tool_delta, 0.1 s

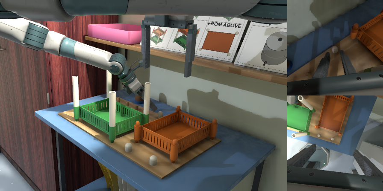R 72 180 752, 3 100 4, 81 0 -58, 128. L 59 448 1120, 61 77 18, 28 0 -96, 35. Base. Camera 1275, 1 34 94, 100 -4 0

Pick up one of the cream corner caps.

R500500500 L500500528500500500500 B500500500
